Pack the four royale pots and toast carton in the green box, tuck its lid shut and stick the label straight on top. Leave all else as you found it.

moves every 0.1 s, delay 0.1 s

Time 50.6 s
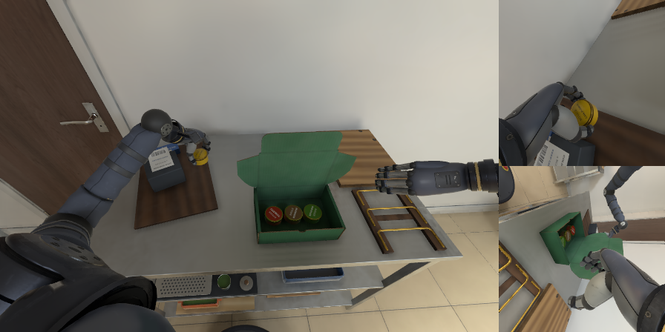C546 R598607336490575566401500486068t515505624i521588625m504588625r488589622l472591609e628582234 L458625383500600500457500410049t515484624i524421625m506420625r490457556l478458551e402606302 E526546

R506499504 L508498508 B490500510
R507499503500501500500 L508498508501501500500 B491500509
R507500501 L508500507 B494500507
R507501499500501500500 L508500504500501500500
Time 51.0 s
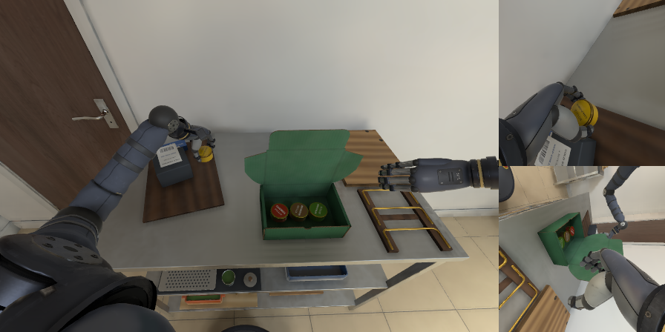C546 R601607338491575566401500487068t515505624i521588625m504588625r488589622l472591609e628582236 L462625387500600500455500410049t515484624i524421625m506420625r490457556l478458551e406606306 E526546

R506501497500502500500 L509500502
R505500496e504496493 L508499502500501500500
R504499496 L505499501
R501499498 L501499499
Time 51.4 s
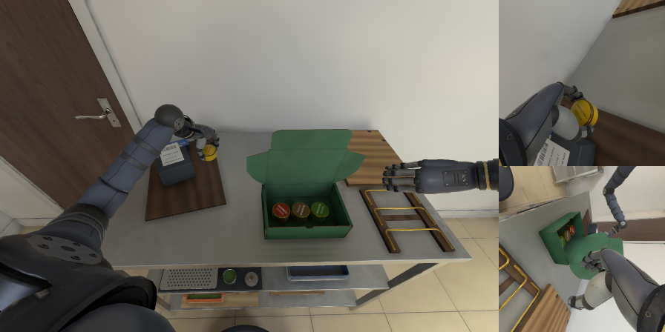C546 R603607337493575566401500489068t515505624i521588625m504588625r488589622l472591609e629581233 L465625388500600500454500411049t515484624i524421625m506420625r490457556l478458551e408606308 E526546

hold
hold
hold
hold
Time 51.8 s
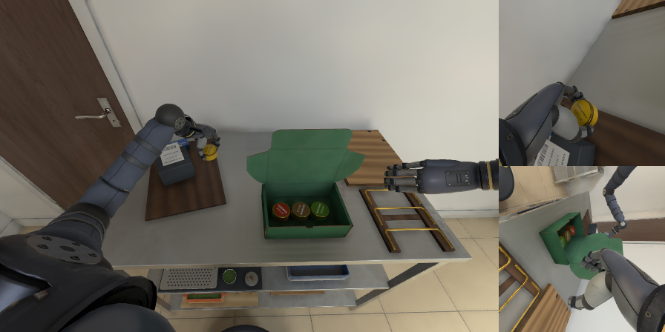C546 R603606337493575566401500489068t515505624i521588625m504588625r488589622l472591609e629581233 L465624388500600500454500411049t515484624i524421625m506420625r490457556l478458551e409606308 E526546

hold
L505499488500501500500
L511499475500503500500
L517498462500504500500
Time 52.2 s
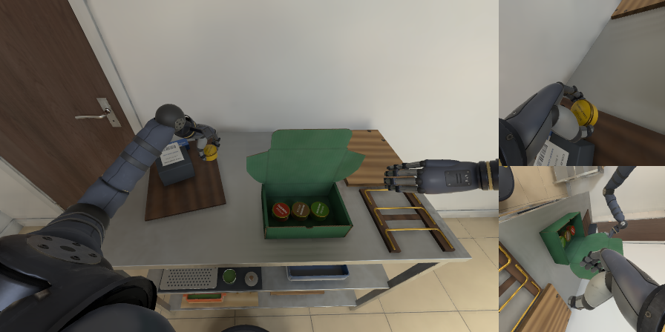C546 R603606337493575566401500489068t515505624i521588625m504588625r488589622l472591609e629581233 L466624386500600500454500411049t515484624i524421625m506420625r490457556l478458551e408607307 E526546

L522498452500505500500
L524498448500506500500
L524498448500506500500
L524498448499506500500
